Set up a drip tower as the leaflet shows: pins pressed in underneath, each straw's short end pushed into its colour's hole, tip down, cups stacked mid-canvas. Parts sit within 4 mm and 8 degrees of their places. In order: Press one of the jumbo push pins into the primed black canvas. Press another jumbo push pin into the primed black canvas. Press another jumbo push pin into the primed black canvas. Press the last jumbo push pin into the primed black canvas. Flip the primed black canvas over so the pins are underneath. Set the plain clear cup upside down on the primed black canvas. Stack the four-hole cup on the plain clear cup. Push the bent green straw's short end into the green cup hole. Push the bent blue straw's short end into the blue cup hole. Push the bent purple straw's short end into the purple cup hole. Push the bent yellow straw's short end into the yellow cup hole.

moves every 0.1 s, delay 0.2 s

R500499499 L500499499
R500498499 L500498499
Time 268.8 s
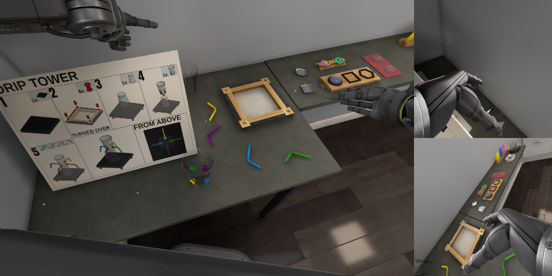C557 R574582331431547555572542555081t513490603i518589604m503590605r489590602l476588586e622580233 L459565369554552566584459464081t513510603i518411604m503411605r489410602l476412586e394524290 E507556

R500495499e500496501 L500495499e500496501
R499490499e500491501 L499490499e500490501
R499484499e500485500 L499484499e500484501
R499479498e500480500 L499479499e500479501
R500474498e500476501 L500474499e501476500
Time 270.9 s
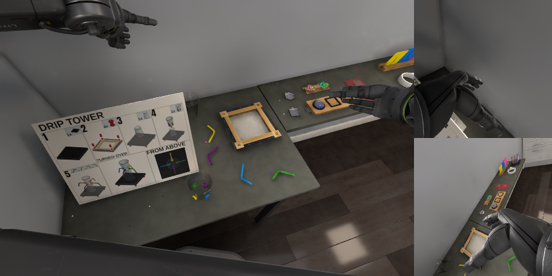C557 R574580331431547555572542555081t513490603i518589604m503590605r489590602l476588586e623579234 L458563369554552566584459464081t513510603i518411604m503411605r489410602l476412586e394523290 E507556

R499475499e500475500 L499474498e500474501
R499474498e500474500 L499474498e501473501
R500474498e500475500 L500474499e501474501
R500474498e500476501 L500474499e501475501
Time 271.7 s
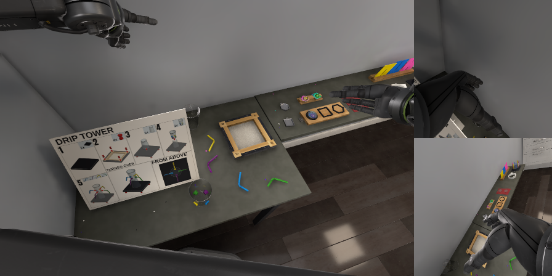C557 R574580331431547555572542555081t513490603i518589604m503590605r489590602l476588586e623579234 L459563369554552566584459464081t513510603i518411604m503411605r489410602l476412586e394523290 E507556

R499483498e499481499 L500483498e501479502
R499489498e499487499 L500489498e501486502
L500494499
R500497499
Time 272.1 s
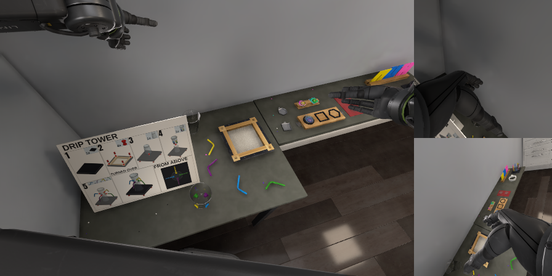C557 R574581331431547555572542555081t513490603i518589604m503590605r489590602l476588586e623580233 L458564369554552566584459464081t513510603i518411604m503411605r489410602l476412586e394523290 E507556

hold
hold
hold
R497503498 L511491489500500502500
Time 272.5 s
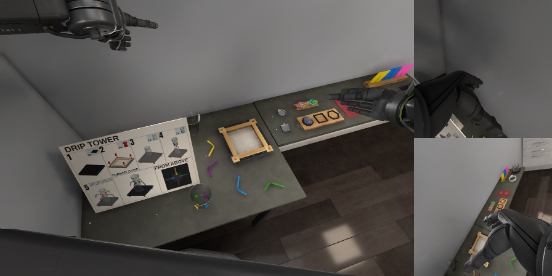C557 R574582331431547555572542555081t513490603i518589604m503590605r489590602l476588586e622580233 L459565369554552566584459464081t513510603i518411604m503411605r489410602l476412586e394524290 E507556

R494508497 L523483479500499504500
R492512497 L535476470500499506500e529464506
R492515497 L541473466500499507500e540447501
R492516497 L543472464499499508500e550437493
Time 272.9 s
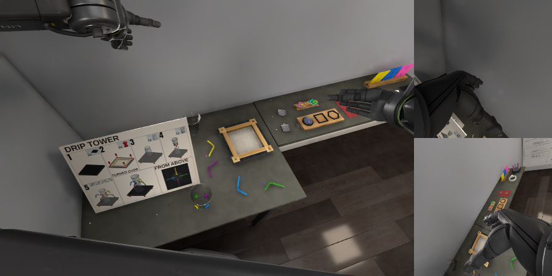C557 R574583331431547555572542555081t513490603i518589604m503590605r489590602l476588586e622581233 L462563366553553566585460464081t513510603i518411604m503410605r489410602l476412586e396521291 E507556

R491517496 L543471463499498508500e557435485
R490516497 L542471463499498508500e560440478
R490515497 L541471464499499508500e561447473
R491514497 L540472465499499508500e557457472
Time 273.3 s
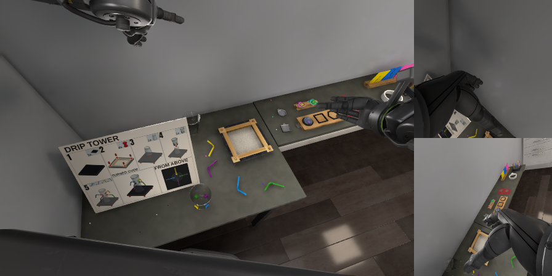C557 R570589331431547555572542555081t513490603i518589604m503590605r489590602l476588586e620584233 L476553354547558567588468466081t513510603i518411604m503410605r489410602l476412586e411501289 E507556

R492512497 L539473467499499508500e553466472
R493510498 L534477471500499506500e545475473
R494508499 L527482477500499505500e534483479
R495505499 L515489485e519491488
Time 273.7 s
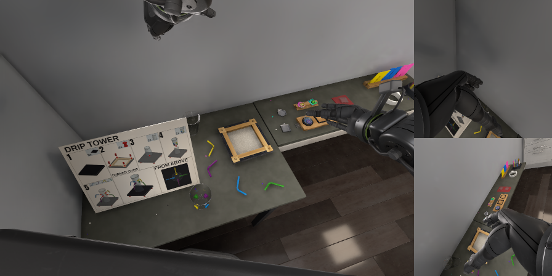C557 R567594330431547555572542555081t513490603i518589604m503590605r489590602l476588586e618588232 L491544342539563567592477468081t513510603i518411604m503410605r489410602l476412586e432485279 E507556

Le508497496
hold
hold
hold
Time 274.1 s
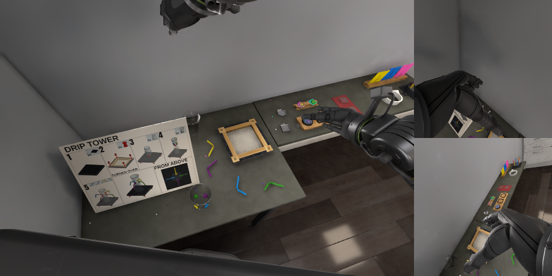C557 R566597330431547555572542555081t513490603i518589604m503590605r489590602l476588586e617590233 L498539336535564568593481469081t513510603i518411604m503410605r489410602l476412586e440480274 E507556

hold
hold
R499499498 L499499498
R498498497 L498498498
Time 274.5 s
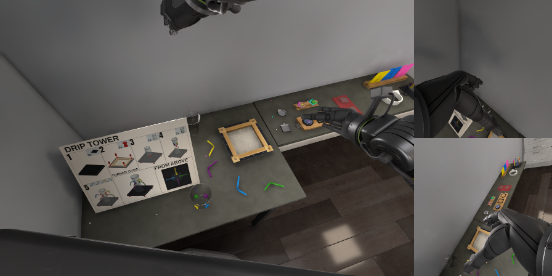C557 R566597330431547555572542555081t513490603i518589604m503590605r489590602l476588586e617590232 L498539336536564568593481469081t513510603i518411604m503410605r489410602l476412586e441480274 E507556

hold
hold
hold
hold
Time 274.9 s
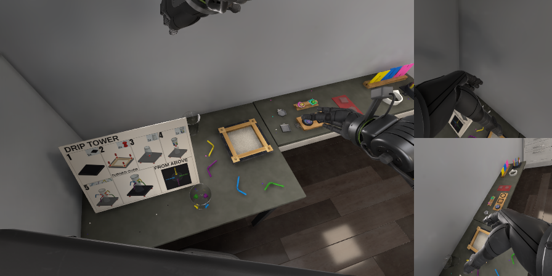C557 R566596330431547555572542555081t513490603i518589604m503590605r489590602l476588586e617590232 L498539336536564568593481469081t513510603i518411604m503410605r489410602l476412586e440480274 E507556

hold
B501499504
B503498512
L498500499 B506497521
B508496529
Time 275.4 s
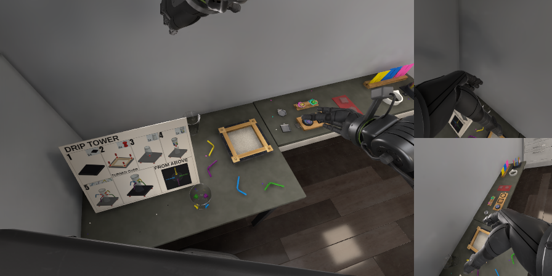C557 R566596330431547555572542555081t513490603i518589604m503590605r489590602l476588586e617590232 L498539336536564568593481469081t513510603i518411604m503410605r489410602l476412586e441480274 E507556

R499500501 B511495537
B513494544
B515493551
B516492558
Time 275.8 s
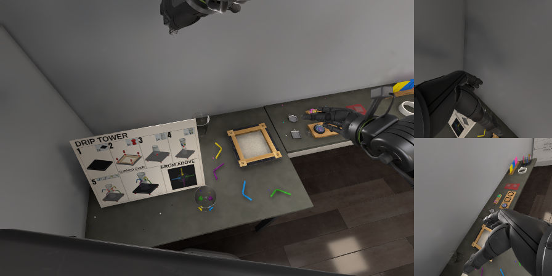C557 R566596330431547555572542555081t513490603i518589604m503590605r489590602l476588586e617590233 L498539336536564568593481469081t513510603i518411604m503410605r489410602l476412586e441480274 E507556

B518491564
B520490569
B521490573
B522490577
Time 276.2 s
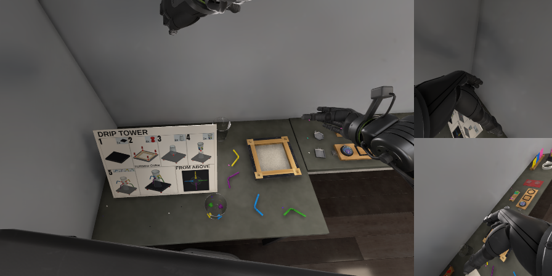C557 R566596330431547555572542555081t513490603i518589604m503590605r489590602l476588586e617590232 L498539336536564568593481469081t513510603i518411604m503410605r489410602l476412586e440480274 E507556

B523489579
B524489581
B524489582
B523489582
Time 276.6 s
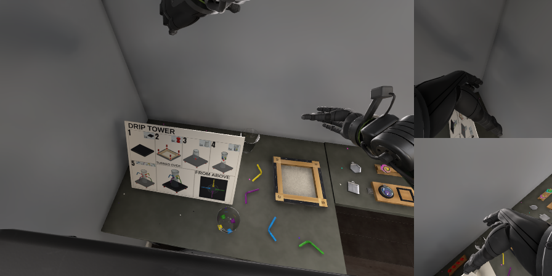C557 R566596330431547555572542555081t513490603i518589604m503590605r489590602l476588586e617590232 L498539336536564568593481469081t513510603i518411604m503410605r489410602l476412586e440480274 E507556

B523489581
B523490580
B522490577
B521490573
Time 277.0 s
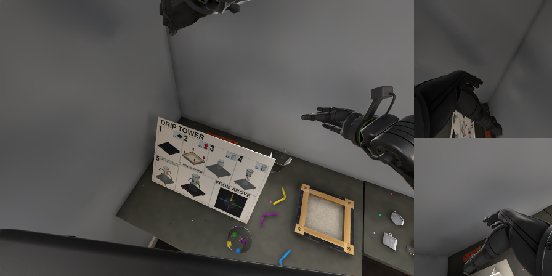C557 R566596330431547555572542555081t513490603i518589604m503590605r489590602l476588586e617590232 L498539336536564568593481469081t513510603i518411604m503410605r489410602l476412586e440480273 E507556

B520491569
B518491564
B516492558
B515493551
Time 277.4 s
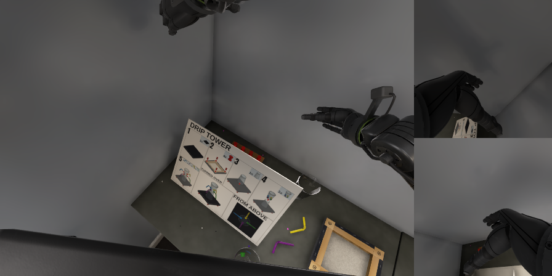C557 R566596330431547555572542555081t513490603i518589604m503590605r489590602l476588586e617590232 L498539336536564568593481469081t513510603i518411604m503410605r489410602l476412586e440480273 E507556

B513494544
B510494537
B508496529
B506497520
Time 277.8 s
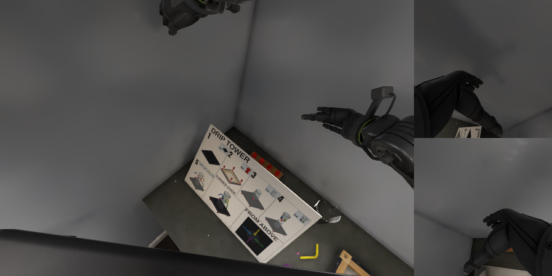C557 R566596330431547555572542555081t513490603i518589604m503590605r489590602l476588586e617590232 L498539336536564568593481469081t513510603i518411604m503410605r489410602l476412586e440480273 E507556

B503498512
hold
hold
hold
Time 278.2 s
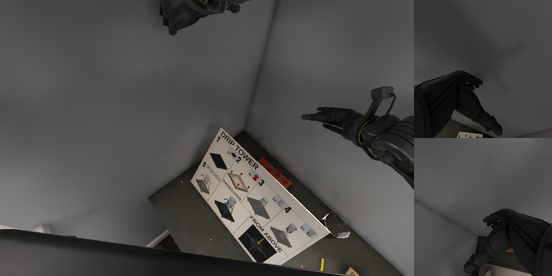C557 R566596329431547555572542555081t513490603i518589604m503590605r489590602l476588586e617590231 L498539335536564568593481469081t513510603i518411604m503410605r489410602l476412586e440480273 E507556

hold
hold
E497500
E481501
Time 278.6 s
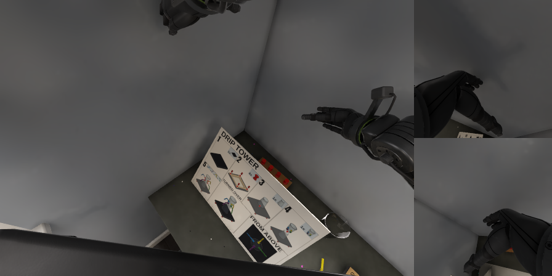C557 R566596330431547555572542555081t513490603i518589604m503590605r489590602l476588586e617590232 L498539336536564568593481469081t513510603i518411604m503410605r489410602l476412586e440480274 E507556

E454502
E421503
E391503
E367504
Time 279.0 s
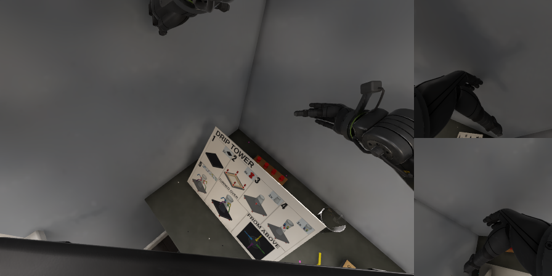C557 R559596334427547550568542560081t513490603i518589604m503590605r489590602l476588586e617590240 L491539335531564570595481475081t513510603i518411604m503410605r489410602l476412586e438480269 E503557

E352505
E348505
E354505
E370504
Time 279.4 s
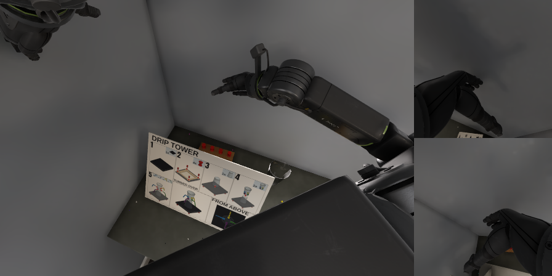C558 R499596350412547507529542586081t513490603i518589604m503590605r489590602l476588586e596589298 L439538317492564576595481526081t513510603i518411604m503410605r489410602l476412586e426480234 E473558

E396504
E429503
hold
hold
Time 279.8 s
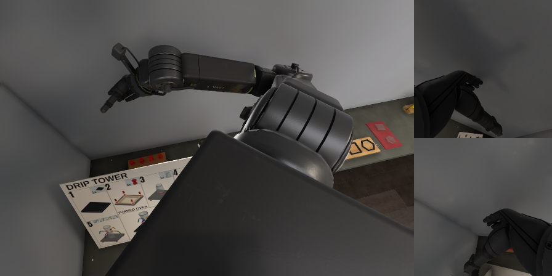C559 R433596330423547457476542588081t513490603i518589604m503590605r489590602l476588586e543589341 L402538270451564559564481574081t513510603i518411604m503410605r489410602l476412586e437479193 E439559

hold
hold
hold
hold
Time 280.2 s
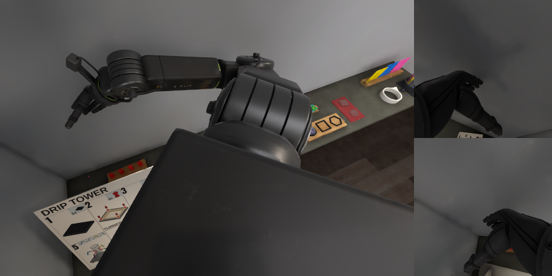C560 R420595321429547447465542584081t513490603i518589604m503590605r489590602l476588586e528589346 L397538257444564552554481582081t513510603i518411604m503410605r489410602l476412586e443479185 E431559

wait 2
Rr500495501l500499500
Ri501500500m501500500r500472498l501485506
Ri502500500m502500500r501448478l504459500
Rr502453460l506448479
Rr501474458l504463462
Rr500493477l501486466
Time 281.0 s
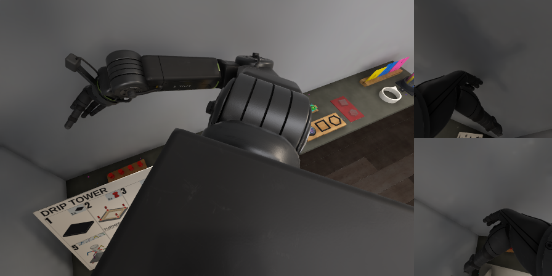C560 R420595321429547447465542584081t513490603i519589604m504590605r491559599l478570592e528589346 L397538257444564552554481582081t513510603i518411604m503410605r489410602l476412586e443479185 E431559

Rr500499493l500499482
Rr500500498
R501499498499500500500r500501497
R501501495495500500500l501500499
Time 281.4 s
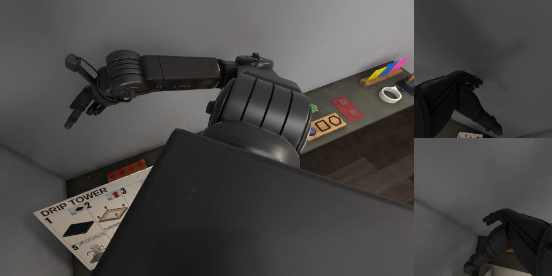C560 R420595321429547447465542584081t513489603i520589604m505590605r491533559l481533553e528589346 L397538257444564552554481582081t513510603i518411604m503410605r489410602l476412586e443479185 E431559

R502504489487501499500r501500498e502500500
R504506482476502498500e505499500
R506507475464503496500e508498500
R508507470453506495500e510498498
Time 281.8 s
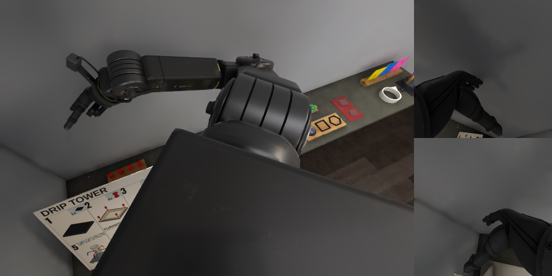C560 R420596319429544444465547581081t513489603i520589604m505590605r491534557l482533551e528589346 L397538257444564552554481582081t513510603i518411604m503410605r489410602l476412586e443479185 E431559

R509504468442510492500e513497498
R510500469431514488500e514496498
R509495476422519483500e514495498
R507493486416524478500e516494499
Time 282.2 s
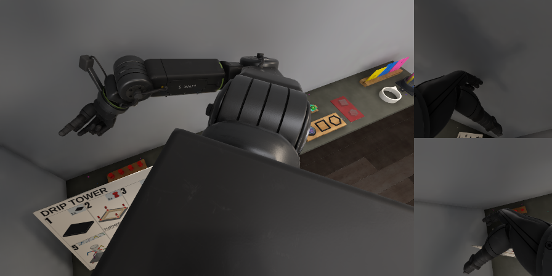C560 R422598310427515434474584548081t513489603i520589604m505590605r492533556l482533550e531589345 L397538257444564552554481582081t513510603i518411604m503410605r489410602l476412586e443479185 E431559

R504492498412528473500e516494498
R502496510410531470500e516493498
R501502521410533467500e516493498
R501511530411535466500e515492498
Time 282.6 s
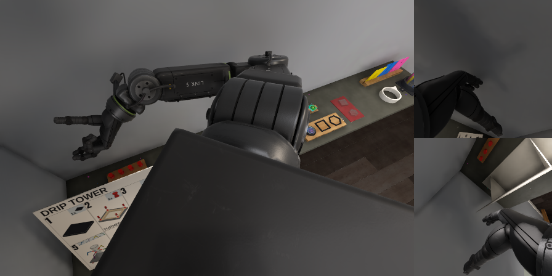C560 R424595305410479463497590456081t513489603i520589604m505590605r492533556l482533550e537586345 L397538257444564552554481582081t513510603i518411604m503410605r489410602l476412586e443479185 E431559

R502519536415536466500
R504527538421535467500
R508532535429533470500
R511533530438531474500
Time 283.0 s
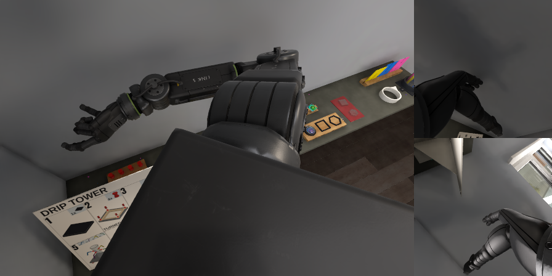C560 R424598316402510516484504401081t513489603i520589604m505590605r492533556l482533550e543583344 L397538257444564552554481582081t513510603i518411604m503410605r489410602l476412586e443479185 E431559

R512531524449528478500
R512527518460523482500
R510520512472517487500
R507512507484510492500
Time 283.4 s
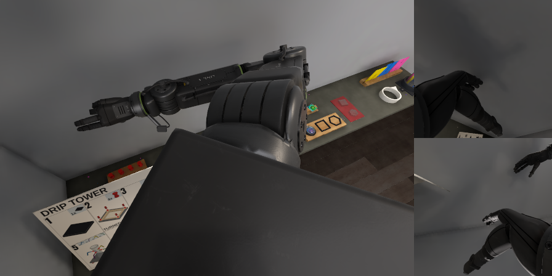C560 R427612328422559522442447438081t513489603i520589604m505590605r492533556l482533550e546581344 L397538257444564552554481582081t513510603i518411604m503410605r489410602l476412586e443479185 E431559

R504505502493505497500
hold
hold
hold
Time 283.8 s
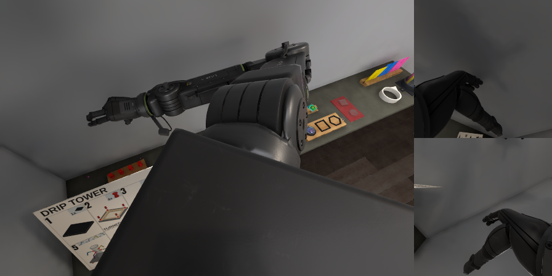C560 R430618332433573516427442463081t513489603i520589604m505590605r492533556l482533550e547580344 L397538257444564552554481582081t513510603i518411604m503410605r489410602l476412586e443479185 E431559

hold
hold
R500499498
R499499498
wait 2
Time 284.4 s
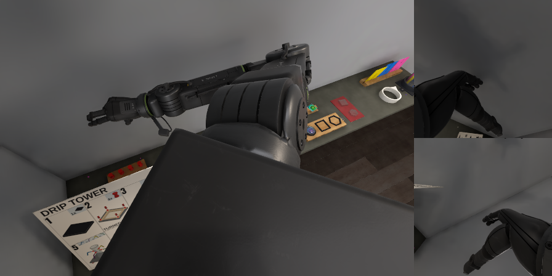C560 R430618332433573517427442463081t513489603i520589604m505590605r492533556l482533550e547580343 L397538257444564552554481582081t513510603i518411604m503410605r489410602l476412586e443479185 E431559

R501499498
hold
Rt500501500i500497501m500499500
R500510499499500496500t500506501i500491501m500493500
R499525499497501490500t500511501i500486501m500488500
R498540500495502485500t500515501i500488500m500488500
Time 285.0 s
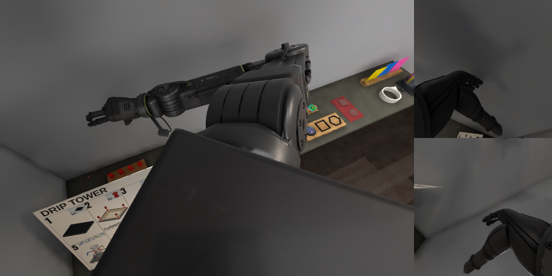C560 R430618331433573517427442463081t513490603i520587605m505589605r492533556l482533550e547580344 L397538257444564552554481582081t513510603i518411604m503410605r489410602l476412586e443479185 E431559

R498548501495502482500t500513500i500489500m500488500
R499551502495502481500t500512500i500489500m500488500
R500551502495502480500t500513500i500489500m500488500
R500552502494502480500t500513500i500489500m500488500
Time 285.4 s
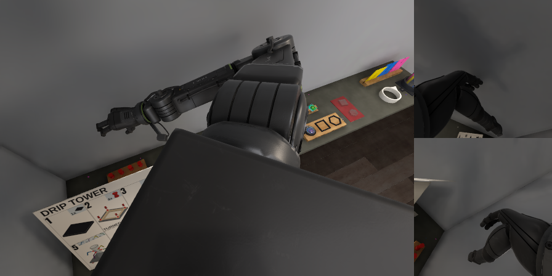C560 R429633332448584513417454468054t513506604i520571606m505574605r492533556l482533550e540579348 L397538257444564552554481582081t513510603i518411604m503410605r489410602l476412586e443479185 E431559

R500552501494502480500i500494500m500495500
R499553501495502480500t500503500i500496500m500495500
R499553500495502480500t500499500m500499500
R499553500495502480500t500504499i500496499m500496499r500500499l500500499
